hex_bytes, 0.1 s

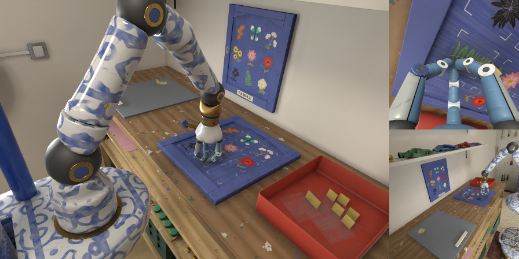R 61 556 699, -1 100 2, 82 0 58, 5, tips 0 -11 147, 9 5 146, -10 5 146. Base. Camera 593, 2 53 85, 100 -3 0

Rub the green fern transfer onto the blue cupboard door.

8208747AE800800800DD88007B68048348238077CD821807800800800
